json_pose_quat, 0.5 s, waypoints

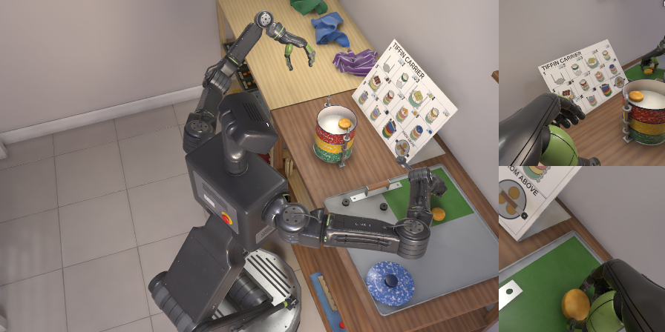R 587 -356 858, -2 0 -100, 99 -17 -2, 27, tips 15 17 124, 15 74 125, 6 43 69, -10 40 61, -21 40 56. L 587 278 1069, -14 -44 -89, -77 62 -18, 60, tips 15 -9 125, 21 -85 125, 4 -84 125, -12 -85 122, -27 -87 109. Base. Camera -470 -662 2286, 38 47 -80, 74 -67 -4
{"right": {"position": [0.587, -0.356, 0.858], "rotation": [0.006, -0.764, -0.645, 0.005], "gripper": 0.027, "thumb": [0.015, 0.017, 0.124], "index": [0.015, 0.074, 0.125], "middle": [0.006, 0.043, 0.069], "ring": [-0.010, 0.040, 0.061], "little": [-0.021, 0.040, 0.056]}, "left": {"position": [0.587, 0.278, 1.069], "rotation": [0.158, 0.402, -0.885, 0.175], "gripper": 0.060, "thumb": [0.015, -0.009, 0.125], "index": [0.021, -0.085, 0.125], "middle": [0.004, -0.084, 0.125], "ring": [-0.012, -0.085, 0.122], "little": [-0.027, -0.087, 0.109]}, "base": [0.000, 0.000, 0.000]}

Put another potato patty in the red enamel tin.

{"right": {"position": [0.580, -0.304, 0.956], "gripper": 0.012, "thumb": [0.015, 0.025, 0.123], "index": [0.016, 0.066, 0.125], "middle": [0.006, 0.043, 0.065], "ring": [-0.010, 0.041, 0.059], "little": [-0.021, 0.041, 0.053]}, "left": {"position": [0.587, 0.279, 1.069], "thumb": [0.015, -0.009, 0.124], "middle": [0.004, -0.085, 0.125], "ring": [-0.012, -0.086, 0.122], "little": [-0.027, -0.086, 0.109]}}
